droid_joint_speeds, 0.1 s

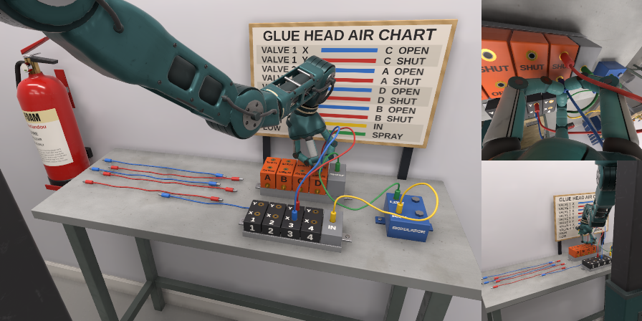R joints 23 44 55 18 -100 87, 561 -223 96, -10 -36 -93, -27 -89 37, 5, tips 0 -6 132, 12 7 138, -12 7 138. Torso joints 766. Base. Camera -189 -326 534, 80 35 -48, 37 -93 -5

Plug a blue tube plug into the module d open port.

[0.11, -0.13, 0.31, 0.23, -0.03, 0.14, 0.92, 0.000, -0.061, 0.019, 0.070, 0.040, 0.040, -0.081, 0.040, 0.040, 0.000, 0.000, 0.000, 0.00]
